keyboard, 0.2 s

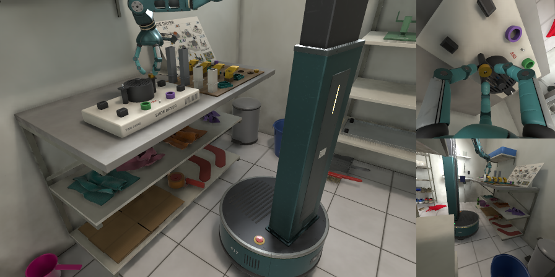R -229 263 985, -6 98 -21, -27 -21 -94, 39, tips 0 -28 152, 24 14 152, -24 14 152. Base. Camera 1199, -1 50 86, 100 2 0

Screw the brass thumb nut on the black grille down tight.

> q8
